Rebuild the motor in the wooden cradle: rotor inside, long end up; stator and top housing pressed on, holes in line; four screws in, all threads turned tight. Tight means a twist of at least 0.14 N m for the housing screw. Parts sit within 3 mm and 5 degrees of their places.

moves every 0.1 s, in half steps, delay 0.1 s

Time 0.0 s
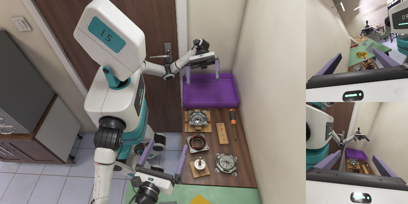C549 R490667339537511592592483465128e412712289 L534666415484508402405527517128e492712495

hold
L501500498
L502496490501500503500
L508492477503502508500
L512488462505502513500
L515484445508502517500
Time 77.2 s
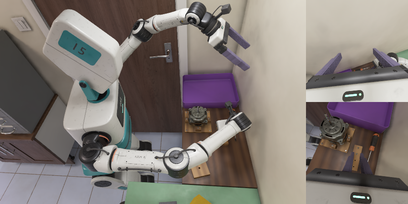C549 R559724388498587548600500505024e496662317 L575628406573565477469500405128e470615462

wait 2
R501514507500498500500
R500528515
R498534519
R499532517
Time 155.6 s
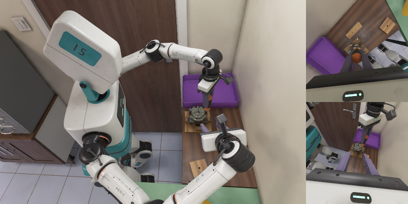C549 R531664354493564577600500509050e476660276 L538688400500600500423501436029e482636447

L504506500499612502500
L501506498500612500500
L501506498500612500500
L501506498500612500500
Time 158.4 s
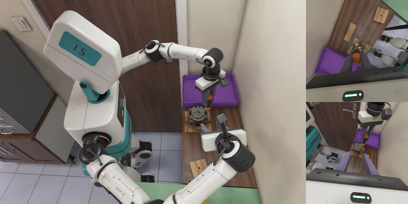C549 R531664354493564577600500509050e476660276 L539686400500600500428500430029e482634446

L497500497501390498500
L494500498501390498500
L500500500500390500500
L501500498500390500500
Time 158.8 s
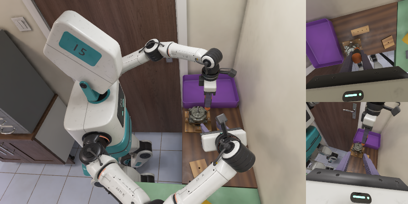C549 R531664354493564577600500509050e476660276 L538686400500600500504500400029e481633447

L499500497500390500500
L501498498500390500500
L501498498500390500500e494488493
L500500500500392500500
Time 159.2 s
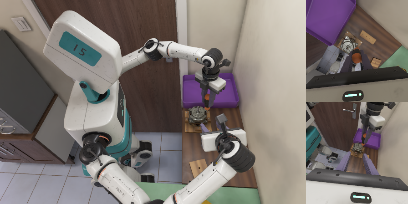C549 R531664354493564577600500509050e476660276 L538686400500600500577500436029e480631445

L502502501500396500500
L502508501500420500500
L500516500500458500500
L498512499500522500500
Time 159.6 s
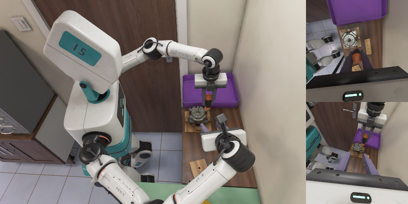C549 R531664354493564577600500509050e476660276 L539688399500600500600500498029e480631446

L499508497502580501500
L498508499502606501500
L501508503499612502500
L499508502499612502500
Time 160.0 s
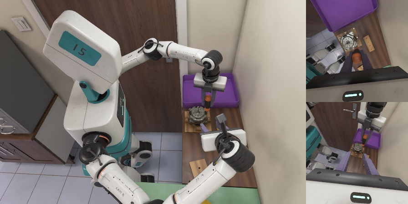C549 R531664354493564577600500509050e476660276 L538688399500600501583500444029e481632446

L501508503499612502500
L499508502500612500500
L499508502500612500500
L499508502500612500500
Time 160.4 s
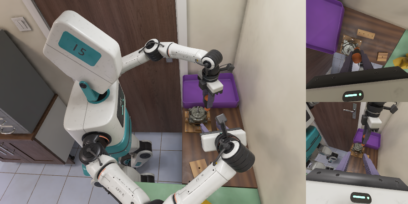C549 R531664354493564577600500509050e476660276 L538688400500600500514500401029e481634447

L503508503499612502500
L503506503499614502500
L504506502499612502500
L502506501500612500500
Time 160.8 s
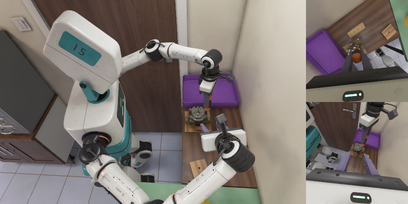C549 R531664354493564577600500508050e476660276 L538688400500600500436500424029e482636448

L502506501500612500500
L502506501500612500500
L500506500500612500500
L500506500500612500500
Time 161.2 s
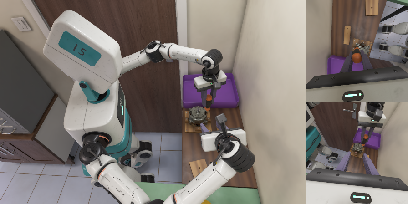C549 R531664354493564577600500509050e476660276 L539688400501600500400501496029e483637448

L503506497501612503500
L503506497501612503500
L501506498500614500500
L503506499499614502500
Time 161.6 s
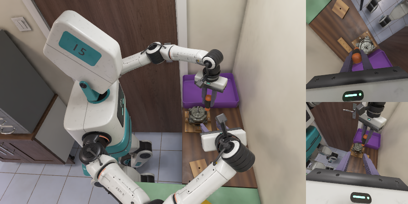C549 R531664354493564577600500509050e476660276 L539688400500600500430500572029e483638447

L503506499499604502500
L499506497500566500500
L498506499
hold
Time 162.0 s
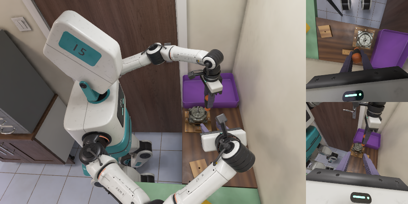C549 R531664354493564577600500509050e476660276 L539688400500600500483500599029e483639447

hold
L499496497502498501500
L499488497502488501500
L500488500500450500500
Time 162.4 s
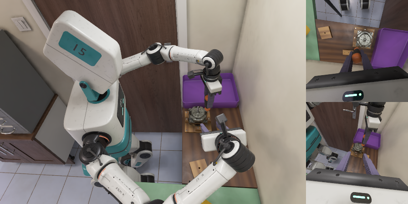C549 R531664354493564577600500509050e476660276 L539688400500600501481499598029e483638445

L500494504498412499500e498488504
L501500503500396500500
L499500502500392500500
L497500501500390500500
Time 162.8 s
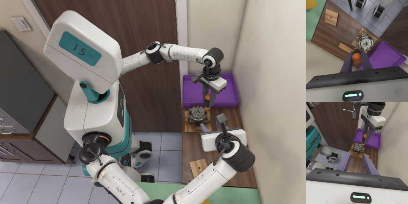C549 R531664354493564577600500509050e476660276 L539687400500600501425499566029e482637446

L499498502500390500500
L499498502500390500500
L499500502500390500500
L496500498501390498500
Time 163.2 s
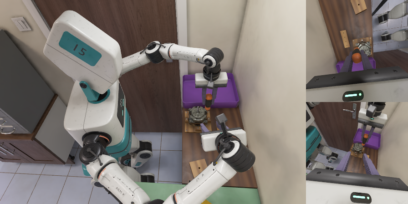C549 R531664354493564577600500509050e476660276 L539686400500600500401500488029e482636446

L494500498501390498500
L498500499500390500500
L501500498500390500500
L499500497500392500500
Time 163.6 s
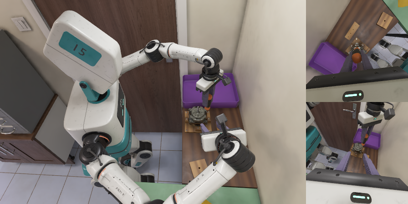C549 R531664354493564577600500509050e476660276 L538687400499600500442500418029e482635446

L496498498501392498500e495486502
L500498500500390500500
L501500498500390500500
L501500498500390500500
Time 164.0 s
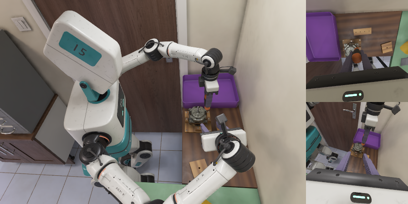C549 R531664354493564577600500509050e476660276 L538687400500600500522500402029e481633446

L499498497501390498500
L502498501500390500500
L501500498500390500500
L501500498500390500500
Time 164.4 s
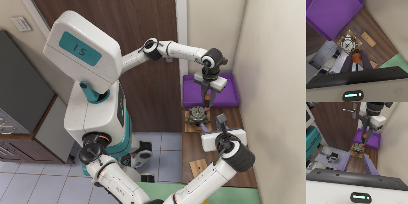C549 R531664354493564577600500509050e476660276 L538686400500600500587500451029e480631445

L500502500500396500500
L502508501500420500500
L502516501500458500500
L498514499500522500500
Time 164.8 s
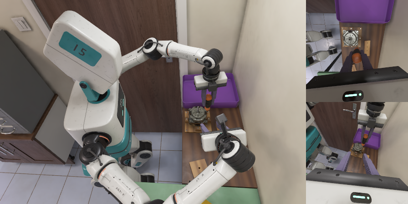C549 R531664354493564577600500509050e476660276 L539688399500600500599500516029e480631445

L497506501500580500500
L500508500501606503500
L500508500501612503500
L497508501500612500500
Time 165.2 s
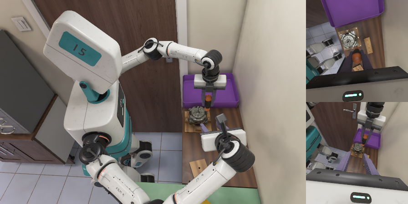C549 R531664354493564577600500509050e476660276 L539688399500600500592500460029e481633446

L497508503500612500500
L500508504499612502500
L500506504499612502500e503504503
L498506504500612500500
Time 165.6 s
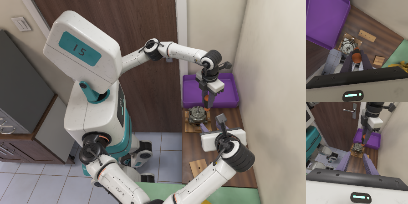C549 R531664354493564577600500509050e476660276 L538688400500600500532500405029e481634448

L500506500502614501500
L502506501502614501500
L503506503499612502500
L503506503499612502500
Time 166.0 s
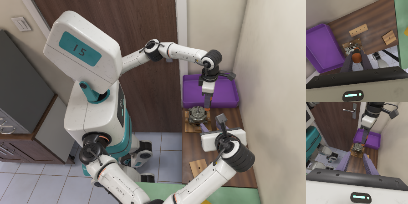C549 R531664354493564577600500509050e476660276 L538688400500600500450501413029e482635448

L501506503500612500500
L502506501500612500500
L502506501500612500500
L502506496502612501500
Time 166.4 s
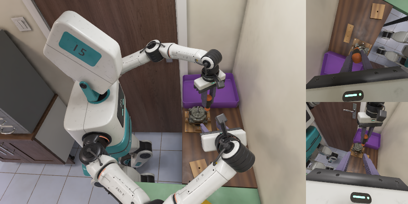C549 R531664354493564577600500509050e476660276 L539688401500600500402500479029e482637448

L502506496502612501500
L504506500499612502500
L503506499499612502500
L501506498500612500500
